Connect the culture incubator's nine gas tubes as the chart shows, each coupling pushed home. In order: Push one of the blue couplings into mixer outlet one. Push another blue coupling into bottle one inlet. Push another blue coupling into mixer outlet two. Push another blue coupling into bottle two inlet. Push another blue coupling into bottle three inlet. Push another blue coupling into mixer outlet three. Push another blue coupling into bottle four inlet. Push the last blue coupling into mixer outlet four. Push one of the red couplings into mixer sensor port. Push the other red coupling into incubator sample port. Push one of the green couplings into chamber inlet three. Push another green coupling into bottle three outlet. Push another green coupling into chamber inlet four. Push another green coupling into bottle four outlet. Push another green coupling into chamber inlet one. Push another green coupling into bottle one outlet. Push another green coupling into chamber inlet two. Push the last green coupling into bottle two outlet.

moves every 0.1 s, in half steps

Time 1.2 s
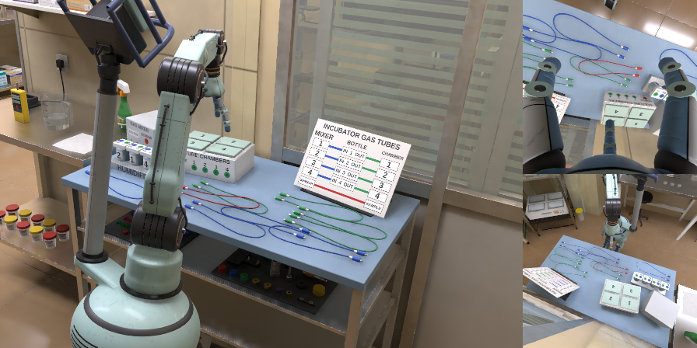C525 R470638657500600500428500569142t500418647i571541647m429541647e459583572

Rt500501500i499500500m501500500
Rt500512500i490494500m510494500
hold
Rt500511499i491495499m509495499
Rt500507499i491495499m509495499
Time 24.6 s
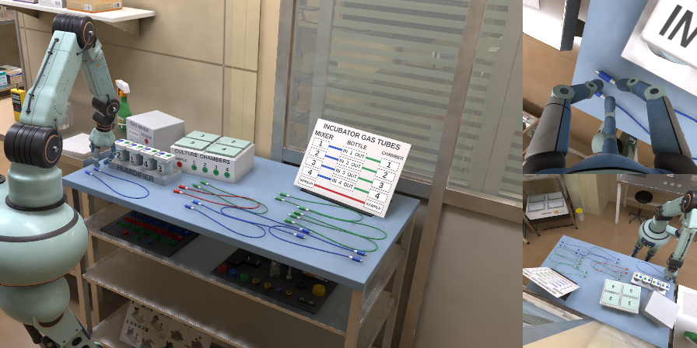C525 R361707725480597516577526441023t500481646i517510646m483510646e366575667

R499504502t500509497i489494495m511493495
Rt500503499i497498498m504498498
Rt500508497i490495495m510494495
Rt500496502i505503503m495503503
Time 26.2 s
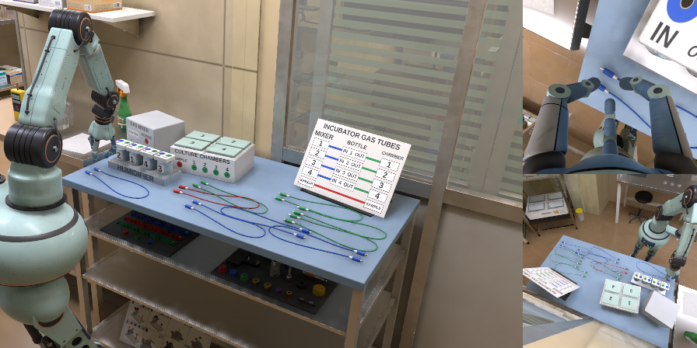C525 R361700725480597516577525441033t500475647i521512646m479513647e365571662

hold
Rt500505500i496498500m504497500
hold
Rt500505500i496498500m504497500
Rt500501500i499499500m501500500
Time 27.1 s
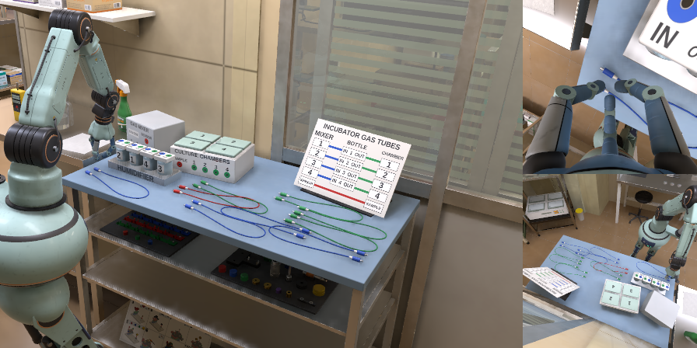C525 R361700725480597516577525441013t500485645i513507644m488507645e365571662

R500510500t500499501i501501501
R500522500
R500532500t500498501
R500532500i501500501
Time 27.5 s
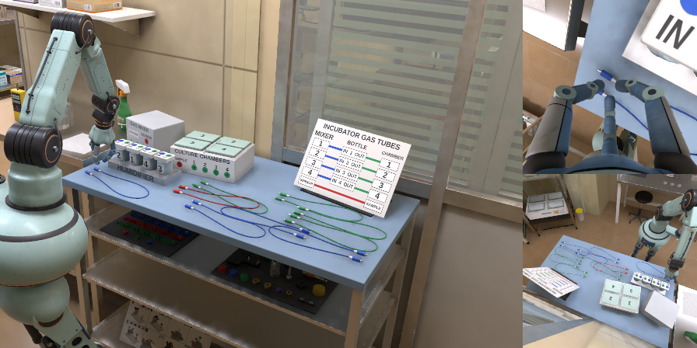C525 R360706725480597516577525441019t500482647i515509646m484509646e366574665

R500524500
R500512500
hold
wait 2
R499500502
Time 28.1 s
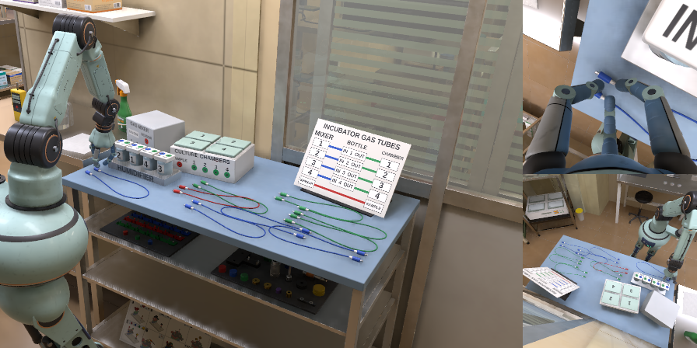C525 R360708725480597516577525441020t500482647i516509647m484509646e366575667

R497504503
R494508504499498502500
R493508506499496502500
R493508506
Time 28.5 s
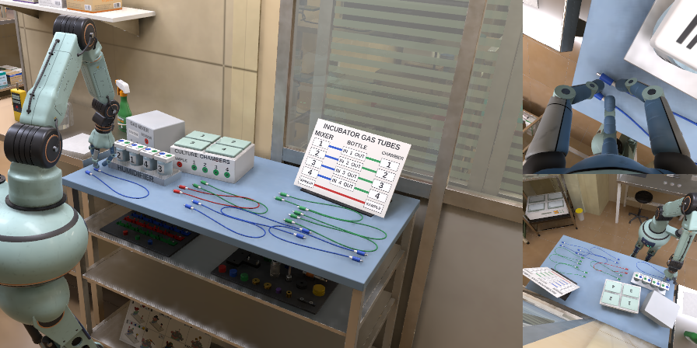C525 R359709726479597515577526442020t500482647i516509647m484509646e366577668

R493508506500498500500
R493508506500498500500
R493508506500496500500
R497508503
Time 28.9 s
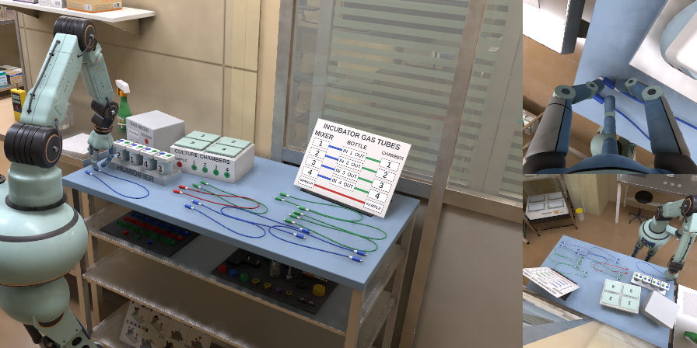C525 R358711727479597515579526444020t500482647i516509647m484509646e365578670

R499506502
R500506500
R500506500
R500506500
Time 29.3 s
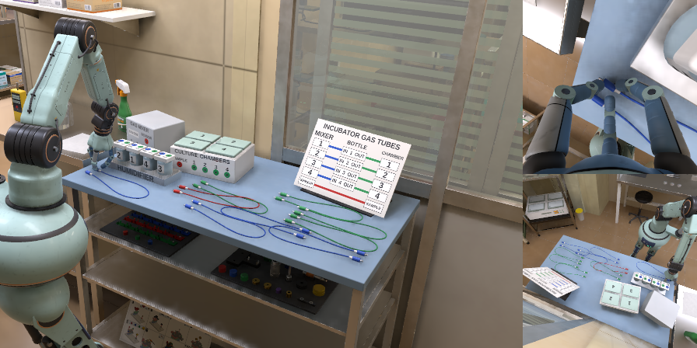C525 R358712727479597515579526444020t500482647i516509647m484509646e366579671

R500506500
R500508500
R500508500
R500508500
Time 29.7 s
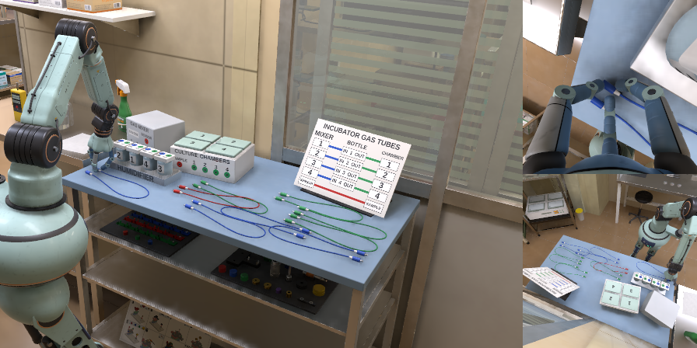C525 R358714727479597515579526444020t500482647i516509647m484509646e366580672

R500506500
R500500500
hold
R500500500
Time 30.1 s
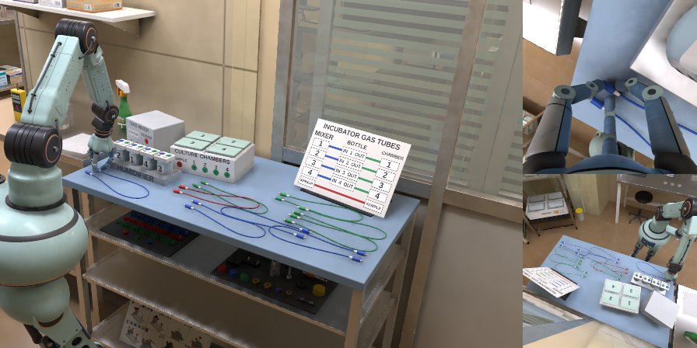C525 R358714727479597515579526444020t500482646i516509647m484509646e366580672

hold
hold
hold
R500504500
R500508500
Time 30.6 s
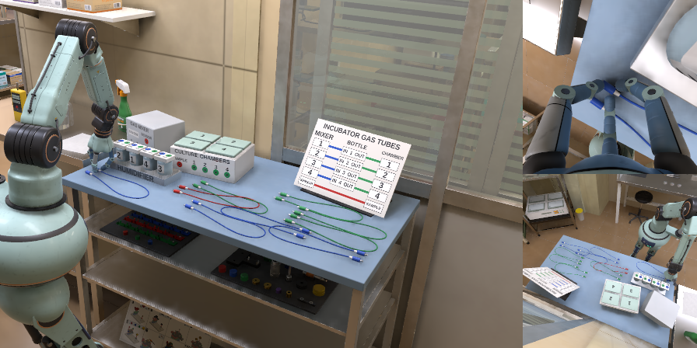C525 R358714727479597515579526444020t500482646i516509647m484509646e366580672

Rt500501501
R500506500
R497506501
R497506503
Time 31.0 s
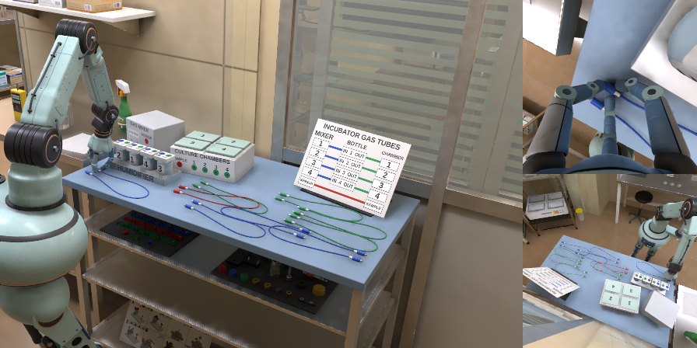C525 R357714727478597515579526444019t500483647i516509647m484509646e366580672

R497508503
R497508503t500499501
Rt500498501
R497508501t500497501
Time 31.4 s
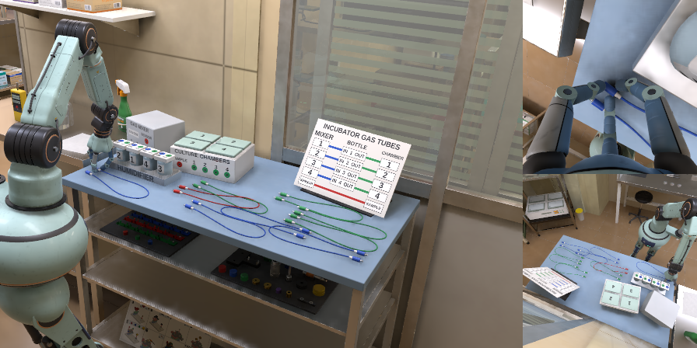C525 R357714728478596515579526444019t500483647i516509647m484509646e365581673

hold
hold
hold
hold
Rt500501500i495497500m503498501
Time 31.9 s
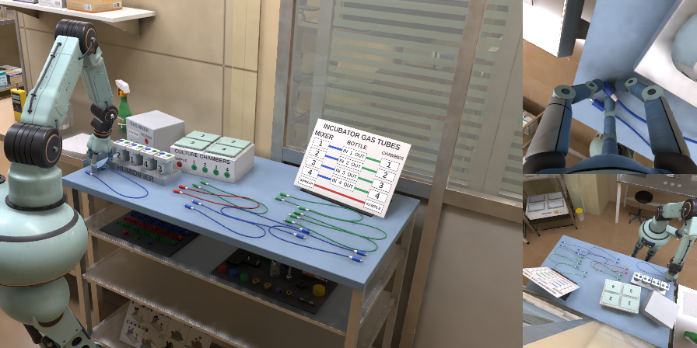C525 R357715728478597515579526444021t500481647i516509647m484509646e365581673

hold
Rm504498500
Ri495497500m505497500
Ri495497500m501499500
Rt500505498i495497497m505497497
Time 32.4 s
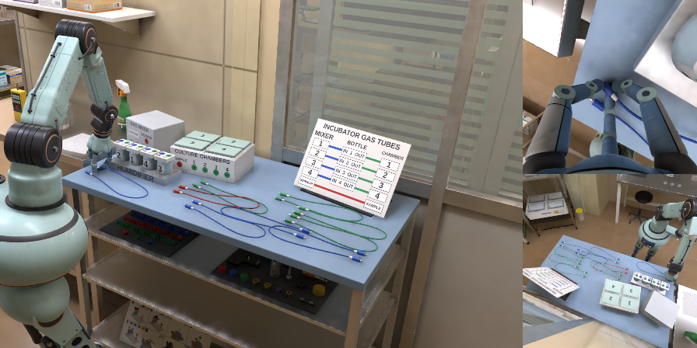C525 R357715728478597515579526444015t500481647i511506648m487507648e365581673

R500504500t500507497i492496495m508496495
R500496500i493497495
R500486500t500507497i492496495m509495495
R500472500t500508497i491495495
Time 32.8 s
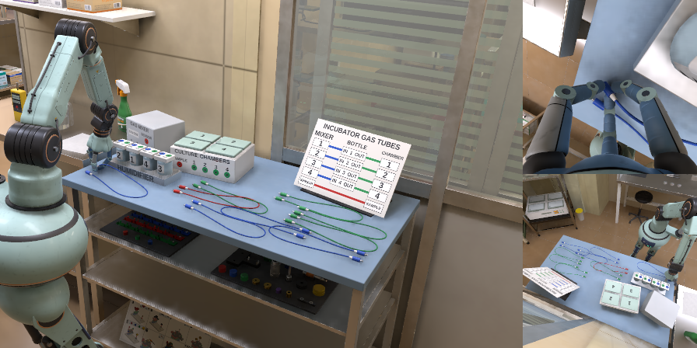C525 R357713728479597515579526444011t500484646i510505646m488506646e365580672

R500464500i490495494m511495495
R500474500i489495494m512495494
Rt500506497i488495493m513494493
Rt500507497i486494492m513494493
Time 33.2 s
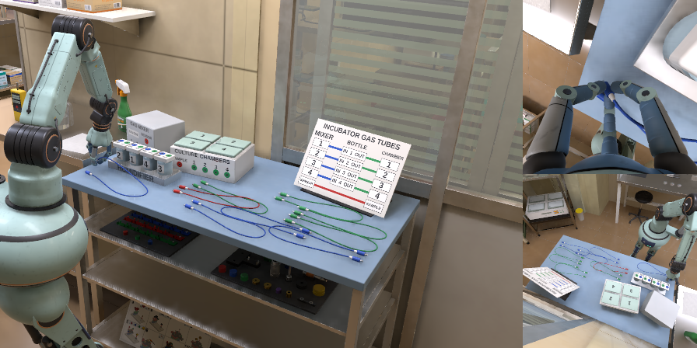C525 R357708728479597515579526444009t500485645i510504646m489506646e365577669

Rt500508496i485494491m514493492
R500498500502502501500t500509496i484494491m515493491
R495490502504506500500i483493490m516492490
R488480503507510499500t500510495i483493489m518492489
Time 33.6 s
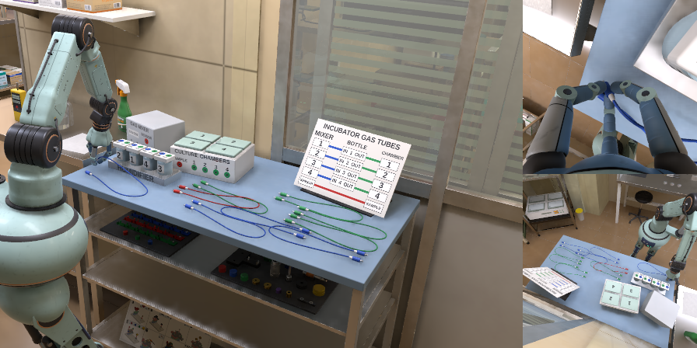C525 R356707728479596517578527443009t500486645i509504646m489506646e364576668

R482468505512516499500t500511495i482492489
R480460511516522499500t500511494i481492487m519491488
R478460525521528498500t500512494i480491487m520491487
R475460539525532498500t500513493i479491485m521490486
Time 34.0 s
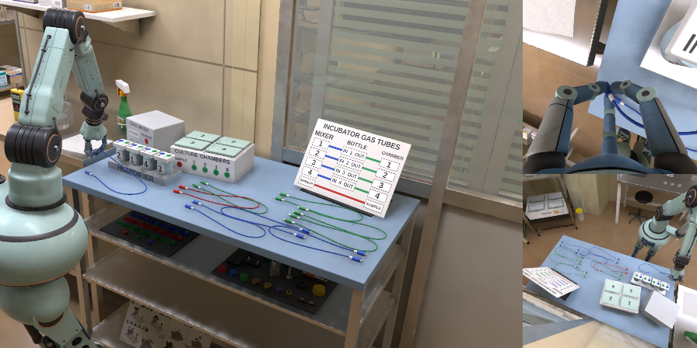C525 R352699731484594531568533435008t500486645i509504646m489506646e360570662

R477468551526534496500i478490485m522489485
R483476561526536496500t500514493i477490484m523489485
R494486566524536496500t500515492i476490483m524489483
R501494569525536494500m525488483
